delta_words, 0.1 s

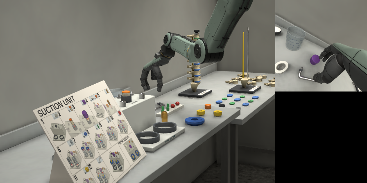R 54 466 2182, 0 100 -1, -70 1 72, 63, tips 20 15 149, 30 97 150, 8 97 150, -14 49 80. Base. Camera 568, -1 22 98, 100 4 0

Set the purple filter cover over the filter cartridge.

R right 3 down 16 away 12 tipaway 1 cw 1 open 1t500500500i500501500m500500500r500500500
